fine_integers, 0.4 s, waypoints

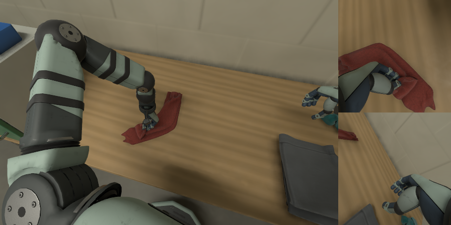R 575 -236 253, -1 0 -100, 90 43 -1, 36, tips 13 15 104, 18 63 106, 3 63 105, -11 64 102. L 391 286 32, -49 41 -77, -60 49 64, 0, tips 13 -38 103, 19 -48 106, 4 -47 104, -11 -42 103. Base. Head 26 54. Camera 120 32 652, 52 25 -82, 43 -90 0
57486,-23604,25279,-16686,-26580,109,3554,1264,1502,10435,1803,6306,10551,312,6326,10512,-1055,6406,10225,39144,28580,3181,11613,-24560,-8872,0,1315,-3787,10253,1874,-4768,10555,426,-4666,10386,-1080,-4196,10253,0,0,0,4496,9507

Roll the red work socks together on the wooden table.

57523,-23622,25243,-16685,-26576,115,3576,1276,1480,10436,1799,6312,10548,315,6332,10508,-1049,6365,10224,39366,28488,2669,11613,-24560,-8875,0,1415,-4387,9955,1674,-4068,10255,326,-4466,10386,-1080,-4696,10253,9,9,-2,4486,9504
